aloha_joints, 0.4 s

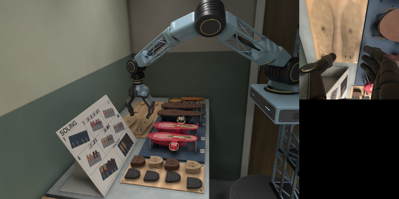R joints -29 55 -50 90 47 58 152, 798 -35 102, -1 0 -100, -99 12 1, 78, tips 0 -52 175, 30 50 178, 0 50 178, -30 49 178. Torso joints 489. Camera 593 1146 604, 12 -94 -33, -99 -10 -6
[-0.498, 0.963, -0.866, 1.569, 0.826, 1.016, 2.647, 0.51, 0.000, -0.052, 0.175, 0.030, 0.050, 0.178, 0.000, 0.050, 0.178, -0.030, 0.049, 0.178, 0.489]

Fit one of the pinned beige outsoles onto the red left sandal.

[-0.479, 1.019, -0.826, 1.568, 0.870, 0.956, 2.652, 0.52, 0.000, -0.053, 0.175, 0.030, 0.051, 0.178, 0.000, 0.050, 0.178, -0.030, 0.050, 0.178, 0.489]
